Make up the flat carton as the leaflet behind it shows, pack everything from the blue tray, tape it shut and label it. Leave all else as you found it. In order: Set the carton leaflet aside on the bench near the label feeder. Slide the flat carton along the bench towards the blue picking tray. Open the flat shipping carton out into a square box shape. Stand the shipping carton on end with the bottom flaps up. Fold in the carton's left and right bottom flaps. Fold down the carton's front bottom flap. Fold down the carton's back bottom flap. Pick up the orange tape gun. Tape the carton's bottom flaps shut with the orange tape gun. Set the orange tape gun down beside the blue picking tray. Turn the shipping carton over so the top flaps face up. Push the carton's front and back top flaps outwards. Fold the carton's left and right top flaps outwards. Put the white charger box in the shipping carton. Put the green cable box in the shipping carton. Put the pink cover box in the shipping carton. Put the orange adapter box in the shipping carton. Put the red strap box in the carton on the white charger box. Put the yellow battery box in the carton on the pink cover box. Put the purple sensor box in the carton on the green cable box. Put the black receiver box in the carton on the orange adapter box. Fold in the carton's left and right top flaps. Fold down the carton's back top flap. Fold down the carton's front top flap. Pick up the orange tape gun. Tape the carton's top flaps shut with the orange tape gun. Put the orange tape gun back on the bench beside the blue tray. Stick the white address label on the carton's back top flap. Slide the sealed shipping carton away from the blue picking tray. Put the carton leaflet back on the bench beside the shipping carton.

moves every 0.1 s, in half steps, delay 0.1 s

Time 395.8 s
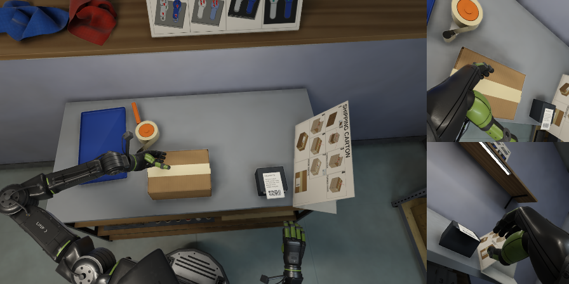C564 R574780303501549587500413549028t515525624i521568625m504569625r488569622l472571609e603724205 L455752353592539500530428438096t515526615i521380615m504379616r488379613l472384593e354711297

B505484542
B503489530
B502494515
hold
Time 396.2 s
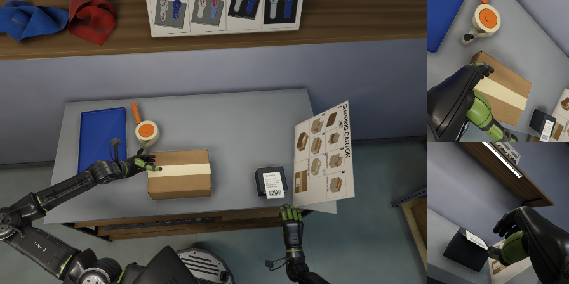C564 R572780313492549587496413548028t515525624i521568625m504569625r488569622l472571609e610724218 L449752351592539508536428441096t515526615i521380615m504379616r488379613l472384593e353711285

hold
hold
hold
hold
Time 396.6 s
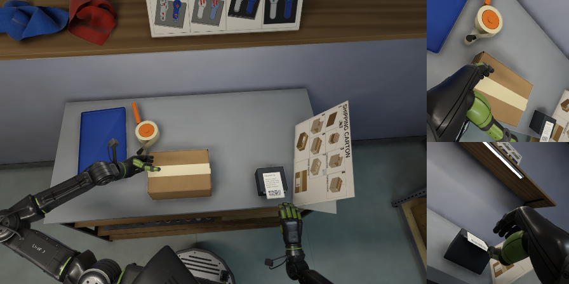C564 R572779313492549587496413548028t515525624i521568625m504569625r488569622l472571609e610724218 L448752351592539508536428441096t515526615i521380615m504379616r488379613l472384593e354711286

R501504504
R498530529
R496554555
R494544559
